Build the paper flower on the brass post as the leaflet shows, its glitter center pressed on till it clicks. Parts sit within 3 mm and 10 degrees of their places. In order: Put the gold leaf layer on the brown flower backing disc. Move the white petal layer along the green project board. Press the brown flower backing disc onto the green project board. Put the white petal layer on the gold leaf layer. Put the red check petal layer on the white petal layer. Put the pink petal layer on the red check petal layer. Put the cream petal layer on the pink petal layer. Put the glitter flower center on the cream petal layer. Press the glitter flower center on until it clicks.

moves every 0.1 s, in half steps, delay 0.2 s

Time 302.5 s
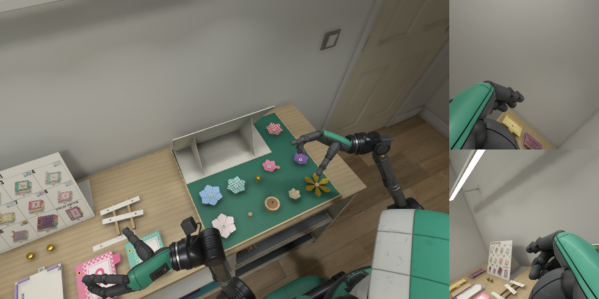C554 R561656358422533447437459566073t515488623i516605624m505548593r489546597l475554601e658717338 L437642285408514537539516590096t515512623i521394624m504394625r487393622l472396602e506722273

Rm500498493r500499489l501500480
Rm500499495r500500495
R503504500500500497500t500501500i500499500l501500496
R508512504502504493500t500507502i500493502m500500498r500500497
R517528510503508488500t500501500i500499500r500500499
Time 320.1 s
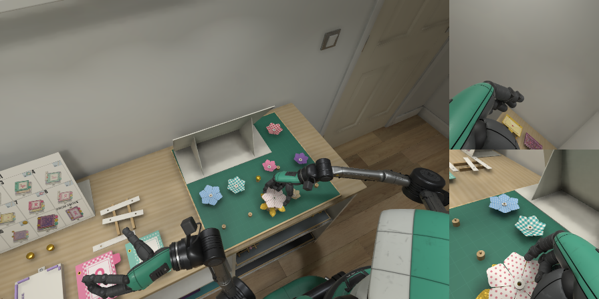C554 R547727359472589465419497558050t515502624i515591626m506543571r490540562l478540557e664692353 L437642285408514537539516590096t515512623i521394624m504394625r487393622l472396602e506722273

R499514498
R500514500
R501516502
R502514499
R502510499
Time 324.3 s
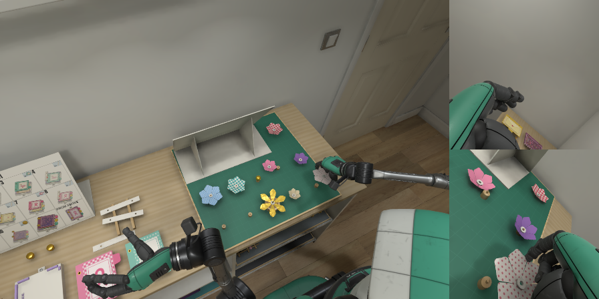C554 R604732385503600509455494589046t516505624i515588626m506543571r490540562l478540557e695676337 L437642285408514537539516590096t515512623i521394624m504394625r487393622l472396602e506722273

R507502502
hold
hold
R492502496
R483504490500498500500
R466508481
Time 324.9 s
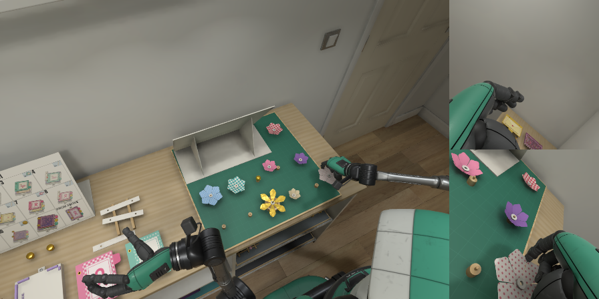C554 R607733386504600509458493590046t516505624i515588626m506543571r490540562l478540557e696676336 L437642285408514537539516590096t515512623i521394624m504394625r487393622l472396602e506722273

R455512476502498499500
R451514475
R459514478
R473514488
R488514494
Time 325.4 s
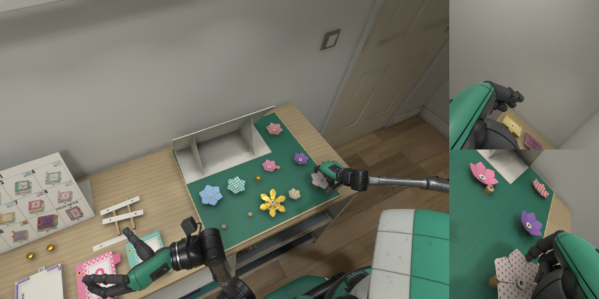C554 R597736381504599510456493590046t516505624i515588626m506543571r490540562l478540557e689682342 L437642285408515537539516590096t515512623i521394624m504394625r487393622l472396602e506722273

R498512497
R499512498500498500500
R500508500
R500504500
R500502500t499502500
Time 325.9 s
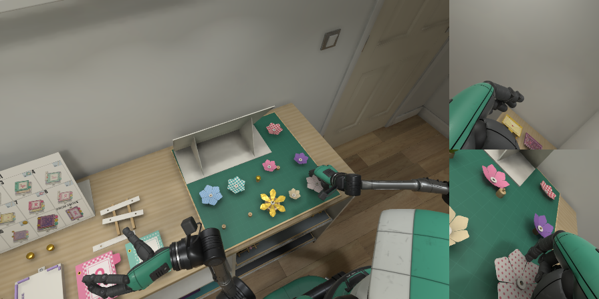C554 R594739380504599510456493589046t516505624i515588626m506543571r490540562l478540557e687684343 L437642285408514537539516590096t515512623i521394624m504394625r487393622l472396602e506722273

hold
hold
hold
Rt500501500i500499500
Rt501500500i500499500
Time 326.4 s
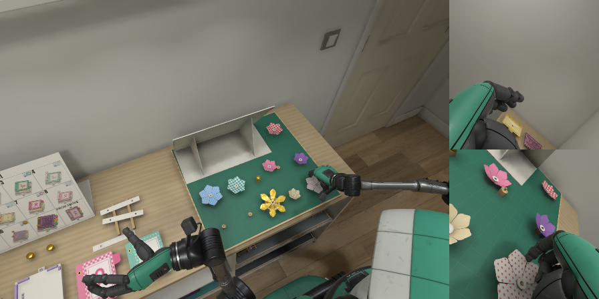C554 R594740380504599510456493589046t515505624i515588626m506543571r490540562l478540557e687684343 L437642285408514537539516590096t515512623i521394624m504394625r487393622l472396602e506722273

Rt500499500i500501500
Rt500498500i500502500
Rt500497500i500503500
Rt500497500i500504500
Rt500491500i500509500m500500501r500500501l500500501
Rt500489500i500511499m500500502r500500502l500500502
Rm500500503
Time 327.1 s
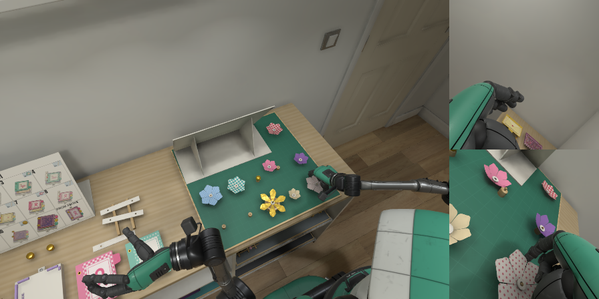C554 R594740380504599510456493589052t515501624i515592626m506543571r490540562l478540557e687684343 L437642285408514537539516590096t515512623i521394624m504394625r487393622l472396602e506722273

Rr500500502
hold
Rm500500501l501499501
R500500497r500500501
hold
hold
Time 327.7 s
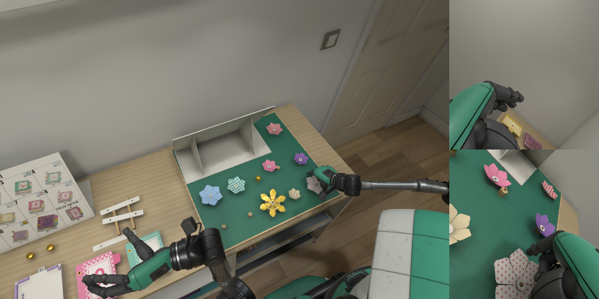C554 R594740380504599510456493589067t515491624i515602625m506543574r490540566l479539559e687684343 L437642285408514537539516590096t515512623i521394624m504394625r487393622l472396602e506722273

R502498499
hold
R502498499
hold
R500500497
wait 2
R500498500t500498499i500503499
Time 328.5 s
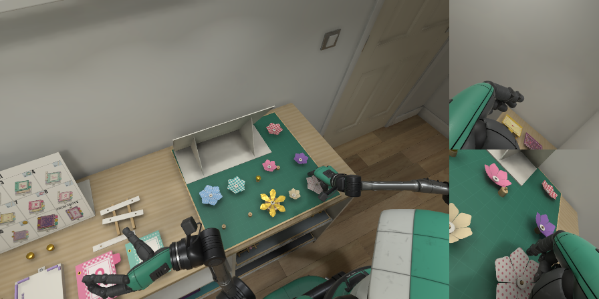C554 R595740379504599510456493589067t515491624i515602625m506543574r490540566l479539559e688684342 L437642285408514537539516590096t515512623i521394624m504394625r487393622l472396602e506722273

R500496500
R500488500
R500480500
R500476500i501500500
R500478500
R499474498498500501500
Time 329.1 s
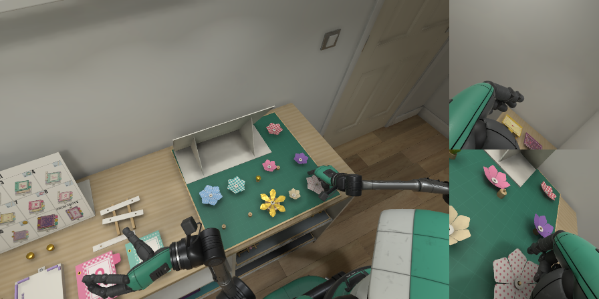C554 R595737379504599510456493589070t515489623i515605624m506543574r490540566l479539559e688683343 L437642285408514537539516590096t515512623i521394624m504394625r487393622l472396602e506722273

R495466496498500504500t500501501
R487464490493502510500
R474472479488502517500
R464480475482500523500e498492504
R457486470480500527500
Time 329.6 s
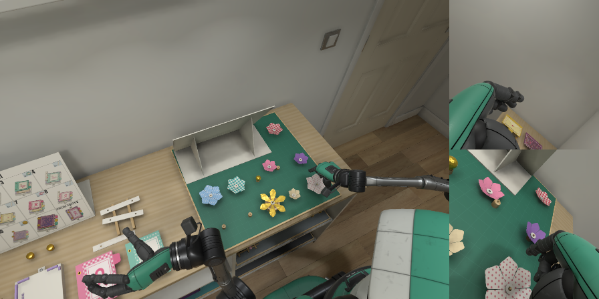C554 R593729377499600506457494590068t515489623i516602625m506543574r490540566l479539559e688681343 L437642285408514537539516590096t515512623i521394624m504394625r487393622l472396602e506722273

R456488468480502530500
R454490465482502529500
R448490461484500525500
R439490456488500517500
R430492447493500510500
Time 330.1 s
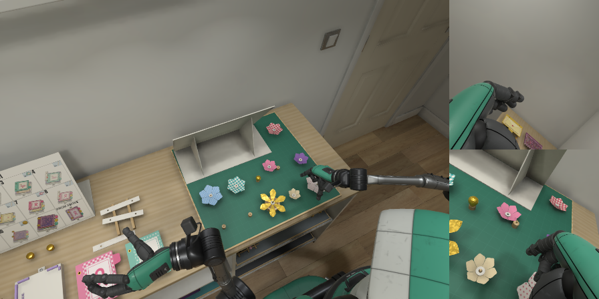C554 R580726369475596490459499591068t515490624i516602625m506543574r490540566l479539559e687682344 L437642285408514537539516590096t515512623i521394624m504394625r487393622l472396602e506722273

R427492443
R436492448
R454492465
R474496479
hold
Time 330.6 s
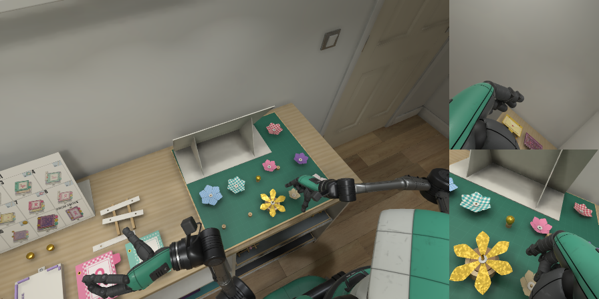C554 R563724356469594486458500591068t515490624i516602625m506543574r490540566l479539559e671689351 L437642285408515537539516590096t515512623i521394624m504394625r487393622l472396602e506722273

hold
hold
hold
R492504496
R481510492
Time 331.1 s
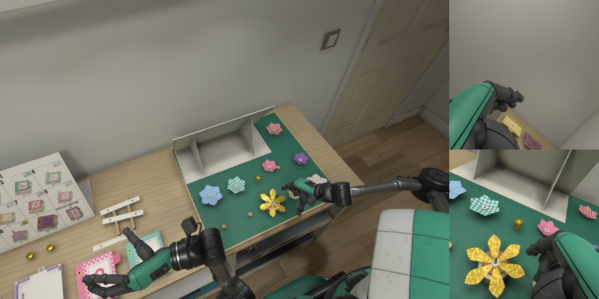C554 R561724354469594486459500591068t515490624i516602625m506543574r490540566l479539559e670690352 L437642285408514537539516590096t515512623i521394624m504394625r487393622l472396602e506722273

R465518484
R456524481
R457528480
R467528482
R482526489
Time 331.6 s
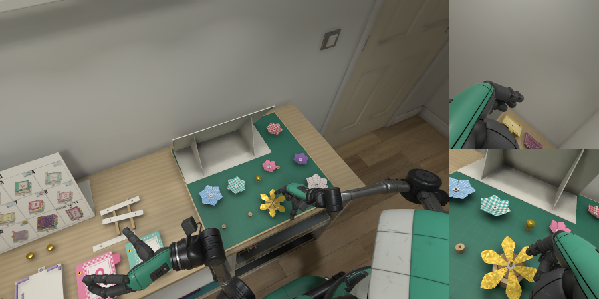C554 R553729350469594486458500591068t515490624i516602625m506543574r490540566l479539559e660695353 L437642285408515537539516590096t515512623i521394624m504394625r487393622l472396602e506722273

R495520496
R500516500
R500512500
R500510500
R500506500
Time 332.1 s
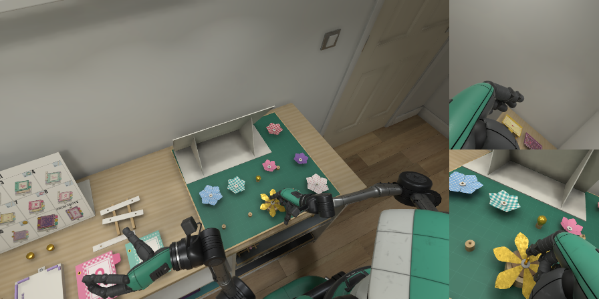C554 R550734349469594486458500591068t515490624i516602625m506543574r490540566l479539559e658697352 L437642285408514537539516590096t515512623i521394624m504394625r487393622l472396602e506722273

R500500500
R502492499i499503499
R507480502
R516470508
R531464514i500501500
